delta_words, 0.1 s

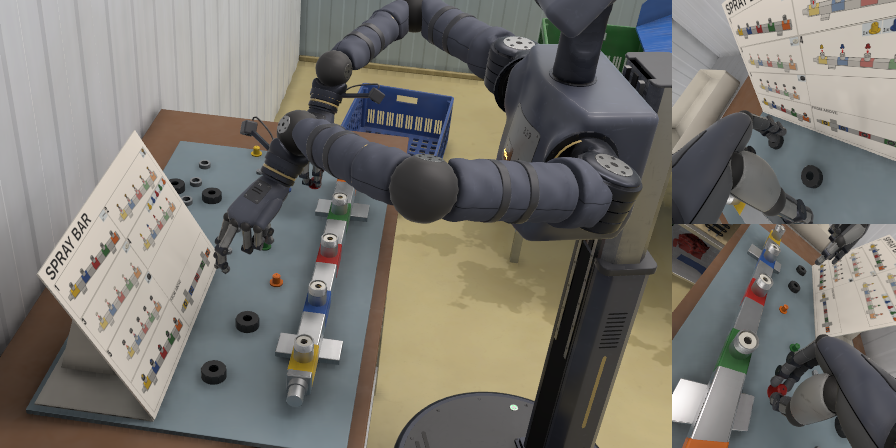R 12 963 1545, 0 100 0, -39 0 -92, 6, tips 16 35 124, 24 55 125, 6 58 125, -10 43 56, -22 41 51. L -102 910 1219, 0 100 0, 68 0 74, 92, tips 15 7 124, 24 -100 125, 6 -100 125, -10 -40 66, -21 -39 60. Camera 1063, 3 57 82, 100 -5 0

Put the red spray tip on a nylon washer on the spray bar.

R right 7 up 16 near 47 tipaway 0 close 6t501510497i499495498m501494498r500500500l500500500 L right 0 close 1t500500500i500500500m500500500r500500500l500500500
